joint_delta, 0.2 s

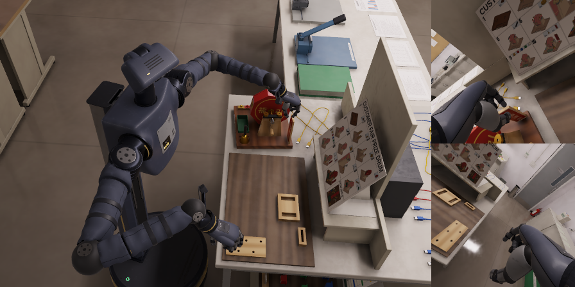R joints 73 82 -67 131 71 -66 37, 449 -293 324, -1 0 -100, 97 25 0, 46, tips 15 5 125, 15 88 125, 6 44 74, -10 40 66, -21 39 59. L joints 8 73 -8 107 47 -66 46, 510 492 230, 2 2 -100, -92 -39 -3, 4, tips 15 -33 124, 16 -61 125, 7 -43 74, -10 -41 66, -22 -39 60. Torso joints 756. Base. Camera 620 -974 1535, -21 66 -73, 95 32 2

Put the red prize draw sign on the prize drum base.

R500500500500500500500501t500499500m500500500r500500500l500501499 L521473476578459432563500t500500500i500501500m500500500r500500500l500500500 B500500500
